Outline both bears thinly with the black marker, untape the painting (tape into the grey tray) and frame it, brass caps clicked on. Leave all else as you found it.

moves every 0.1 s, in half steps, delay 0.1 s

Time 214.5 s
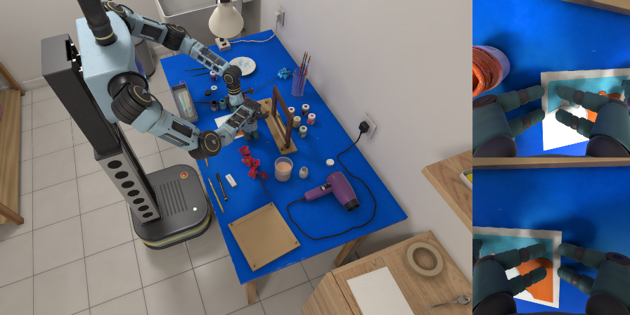C555 R499795488493598519534520408014t519486609i519516610m481516610r481486609e461721417 L488796516507598481534480408014t519514610i519484610m481484610r481514609e421713559

R496446506m500496499 L500442494
R494422506i500495498 L498422494i500505498m500505498
R494404504i500494497m500494497 L498404494m500506497e504466534
R494394506m500494496e523474481 L498394494i500506497e506460534
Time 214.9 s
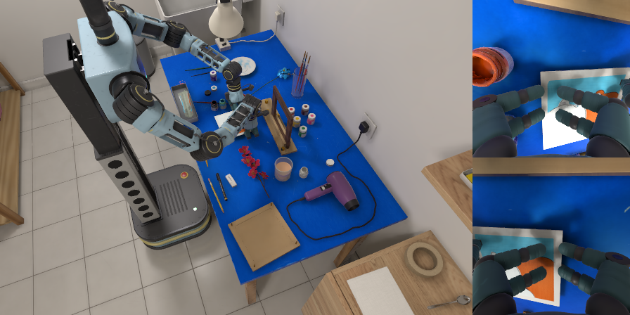C555 R499787488493598519534520408015t519486609i519517612m481517612r481486609e462720413 L488787516507598481534480408015t519514610i519484611m481484611r481514609e420710564

R496394506i500493496m500493495 L500394494498500500500e509460530
R496400506i500493495m500493495 L500400494i500506496m500507496
R494416506i500493495m500493495 L500416494
R494432506i500493495m500493495 L500432492i500507496
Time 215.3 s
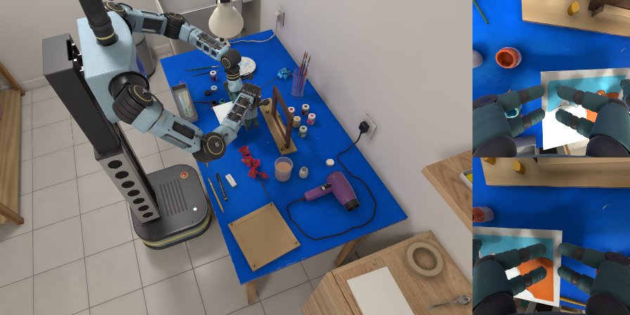C555 R499771488494598519534520408013t519486609i519516611m481516611r481486609e466716410 L488771516508598481534479408014t519514610i519484611m481484611r481514609e421704569

R494456506i500493495m500493495 L500458492m500507495
Rm500493495 L500476492i500507495m500508495
Ri500492495m500492495 L500490492
R494496508 Lm500508495
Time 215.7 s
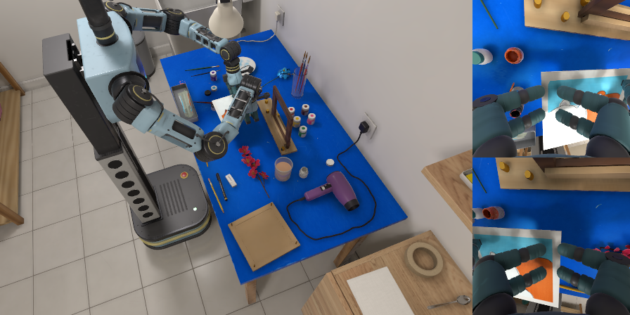C555 R499764488493598519534520408013t519486609i519515610m481515610r481486609e467714410 L488764517507598481534479408014t519514610i519485610m481484610r481514609e421702570

Rm500492495 Li500507495m500508495
hold
Li500508495m500508495
Ri500492495
Lm500509495
Ri500491495m500491494
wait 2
Rm500491495 B500498500
B498493500
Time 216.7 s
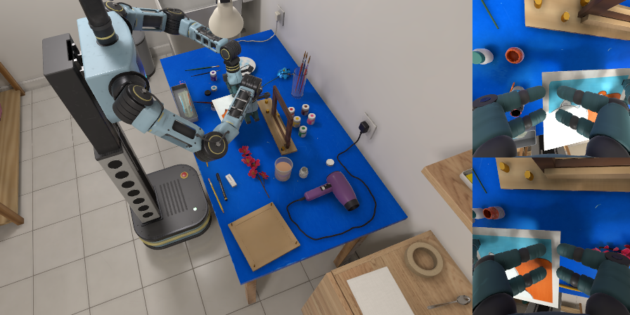C555 R499764488493598519534520408012t519486609i519515609m481515609r481486609e467714409 L488764517507598481534479408013t519514610i519485609m481485609r481514609e421702570

Lm500509495 B496486500
Li500508496 B494478500
B492470500
B490463500
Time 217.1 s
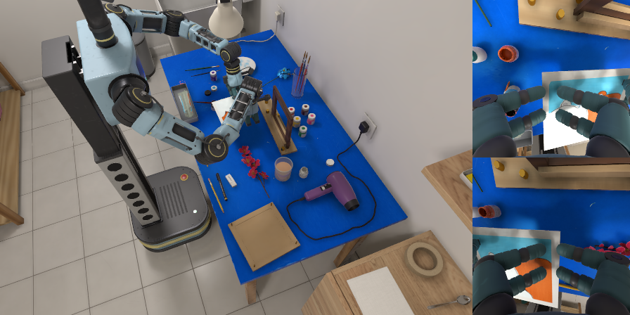C555 R500764481493598519534520408012t519486609i519514609m481514609r481486609e467714401 L488764511507598480534479408013t519514610i519486609m481485609r481514609e421702562

B489457500
Ri500491495 Lm500510495 B487451500
Rm500491495 B486445500
B484441500
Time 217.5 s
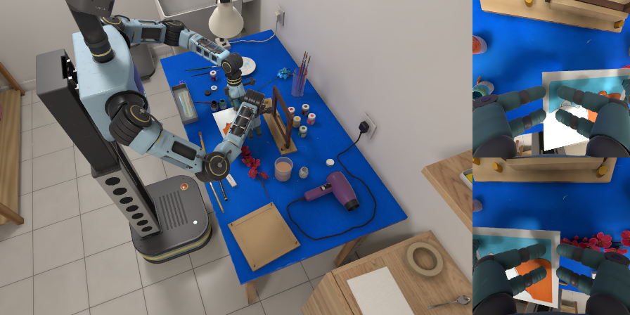C555 R501764462493598519534520408012t519486609i519514609m481514609r481486609e469714380 L490764491507598480534479408013t519514610i519486609m481486609r481514609e423702541

Li500508495 B483437500
B482433500
Lm500510494 B482430500
B482429500
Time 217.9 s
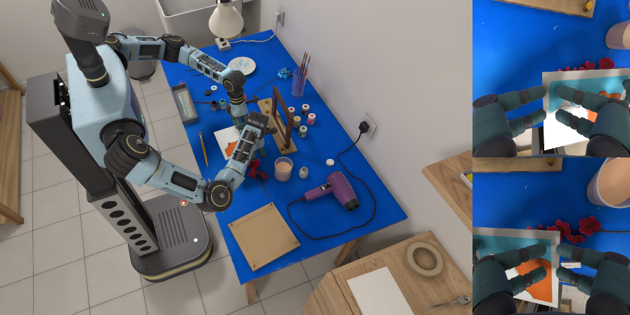C555 R504764434493598519534520408011t519486609i519514609m481514609r481486609e472714352 L492764464507598480534479408013t519514610i519486609m481486610r481514609e426702513

B481428500
B481428500
B481429500
B482431500
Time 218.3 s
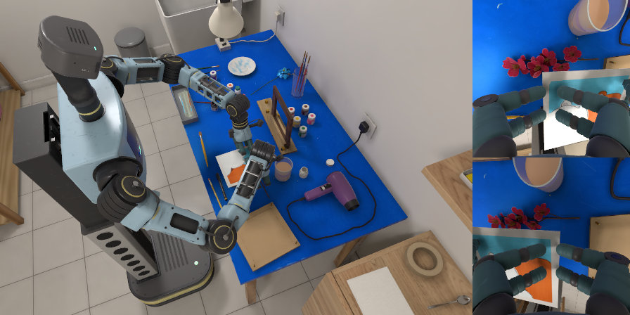C555 R507764403493598519534520408011t519486609i519514609m481514609r481486609e474714321 L495764432507598481534479408013t519514610i519486609m481486609r481514609e428702482

B483434500
B483437500
Lm500510493 B484441500
B486446500
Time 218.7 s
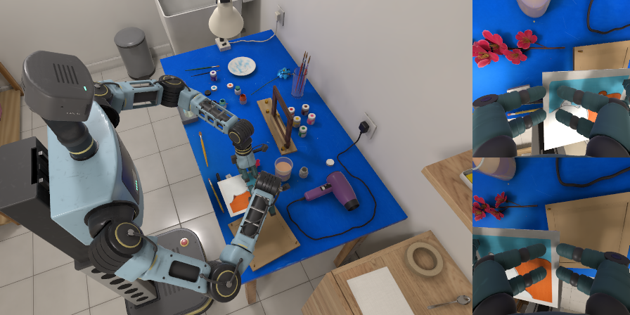C555 R509764375493598519534520408011t519486609i519514609m481514609r481486609e476714294 L498764404507598481534480408013t519514610i519486609m481486609r481514609e430702455

B487451500
B489457500
B490464500
B493472500
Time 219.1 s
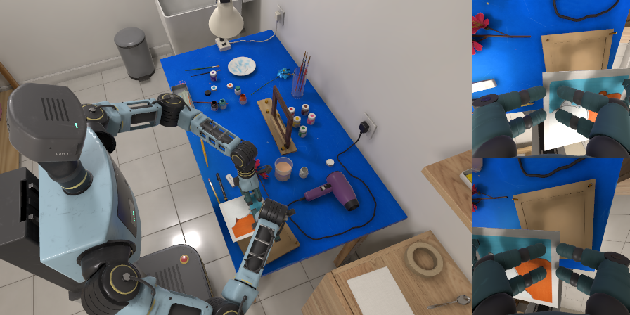C555 R511764354493598519534520408011t519486609i519514609m481514609r481486609e478714275 L499764384507598481534480408012t519514610i519486609m481486609r481514609e432702436

B494479500
B496486500
hold
Ri500492495
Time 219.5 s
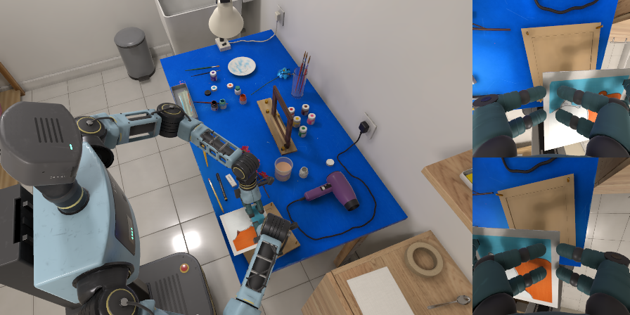C555 R511764346493598519534520408011t519486609i519514609m481514609r481486609e479714269 L500764376507598481534480408012t519514610i519486609m481486609r481514609e433702429

hold
hold
hold
Li500508496
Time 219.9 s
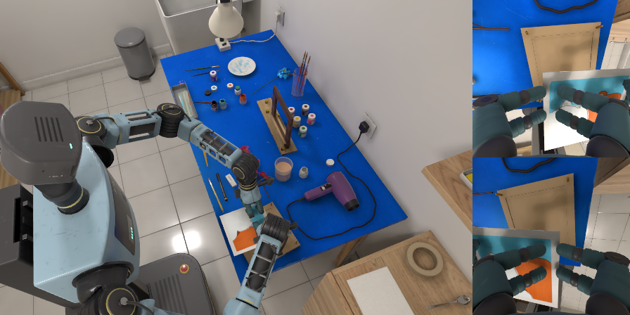C555 R511764347493598519534520408011t519486609i519514609m481514609r481486609e479714269 L500764376507598480534479408012t519514610i519486609m481486609r481514609e433702430

hold
hold
Li500507496
hold
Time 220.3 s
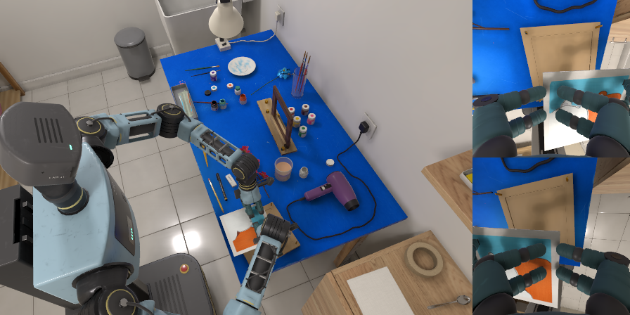C555 R511764347493598519534520408011t519486609i519514609m481514609r481486609e479714269 L500764376507598481534479408012t519514610i519486609m481486609r481514609e433702429

Ri500492496
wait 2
R492500510 L501502488
R492512510i500492495e500516508 L500514490m500509494e506516492
R492532510e500534508 L501530488e506534492
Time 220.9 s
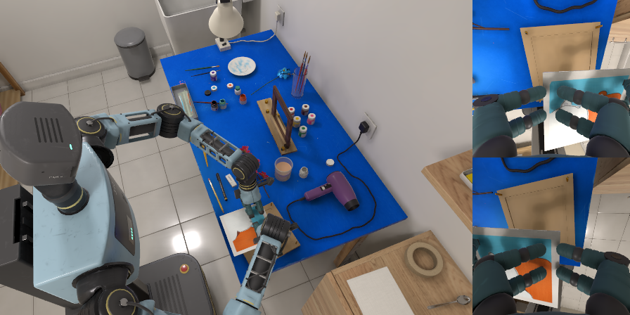C555 R511764347493598519534520408012t519486609i519514609m481514609r481486609e479715269 L500765376507598481534479408012t519514610i519486609m481486609r481514609e433702429

R494550510e500550510 L500548490e506550492
R494562510e500558510 L501560488e506558490
R494562510e500558510 L500562490e506560490
R492558510e500558508 L501558488e506558490
